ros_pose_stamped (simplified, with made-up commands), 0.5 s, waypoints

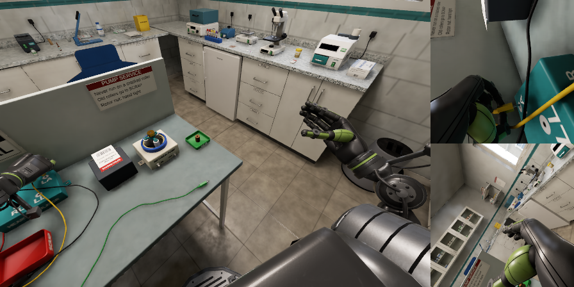R 297 -386 307, 73 66 17, 66 -75 3, 96, tips 15 -12 123, 21 106 124, 4 106 125, -13 107 122, -28 104 102. L 674 392 70, 66 47 -58, -62 79 -6, 2, tips 16 -34 106, 20 -57 108, 7 -45 63, -10 -43 56, -22 -42 51. Base. Camera 94 -35 555, 64 -30 -71, -42 -91 0
right_pose: {position: {x: 0.2965, y: -0.3864, z: 0.3068}, orientation: {x: -0.596, y: -0.240, z: -0.720, w: 0.263}}
right_gripper: {position: 0.0960}
right_thumb: {thumb_x: 0.0149, thumb_y: -0.0120, thumb_z: 0.1231}
right_index: {index_x: 0.0211, index_y: 0.1056, index_z: 0.1242}
right_middle: {middle_x: 0.0039, middle_y: 0.1063, middle_z: 0.1253}
right_ring: {ring_x: -0.0125, ring_y: 0.1067, ring_z: 0.1216}
right_little: {little_x: -0.0282, little_y: 0.1044, little_z: 0.1022}
left_pose: {position: {x: 0.6740, y: 0.3919, z: 0.0699}, orientation: {x: -0.304, y: 0.836, z: 0.123, w: 0.440}}
left_gripper: {position: 0.0016}
left_thumb: {thumb_x: 0.0162, thumb_y: -0.0343, thumb_z: 0.1059}
left_index: {index_x: 0.0196, index_y: -0.0568, index_z: 0.1081}
left_middle: {middle_x: 0.0067, middle_y: -0.0451, middle_z: 0.0630}
left_ring: {ring_x: -0.0103, ring_y: -0.0434, ring_z: 0.0560}
left_little: {little_x: -0.0222, little_y: -0.0415, little_z: 0.0509}
base: {forward: 0.0000, left: 0.0000, turn_left: 0.000}

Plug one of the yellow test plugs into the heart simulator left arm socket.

right_pose: {position: {x: 0.2972, y: -0.3855, z: 0.3069}, orientation: {x: -0.596, y: -0.240, z: -0.720, w: 0.263}}
left_pose: {position: {x: 0.6782, y: 0.4007, z: 0.0882}, orientation: {x: -0.297, y: 0.840, z: 0.137, w: 0.433}}
left_gripper: {position: 0.0000}
left_thumb: {thumb_x: 0.0179, thumb_y: -0.0386, thumb_z: 0.1041}
left_index: {index_x: 0.0196, index_y: -0.0511, index_z: 0.1054}
left_middle: {middle_x: 0.0067, middle_y: -0.0451, middle_z: 0.0629}
left_ring: {ring_x: -0.0099, ring_y: -0.0430, ring_z: 0.0564}
left_little: {little_x: -0.0217, little_y: -0.0415, little_z: 0.0512}
base: {forward: 0.0001, left: 0.0000, turn_left: 0.000}
